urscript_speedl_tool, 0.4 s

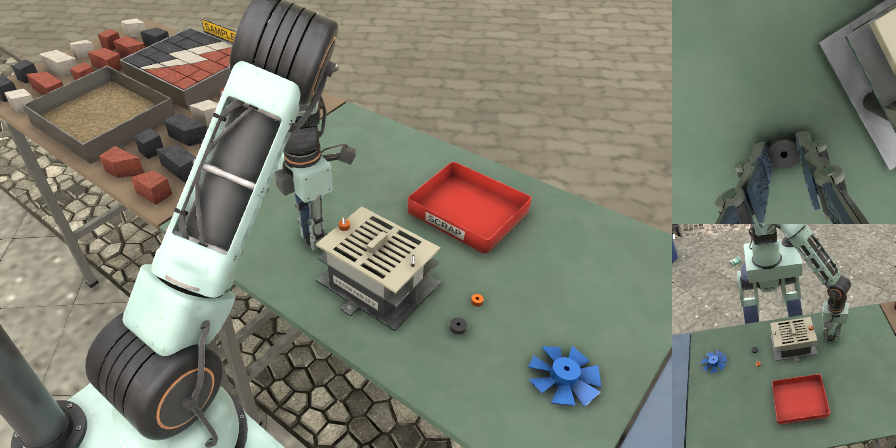R -92 788 826, 0 100 0, 53 0 -85, 26. Base. Camera 812, -4 68 73, 100 6 0

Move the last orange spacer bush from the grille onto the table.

speedl(in_tool([0.000, 0.000, 0.000, 0.00, 0.00, 0.00]), a=5)
rq_move(177)
set_base([0.000, 0.000, 0.000])
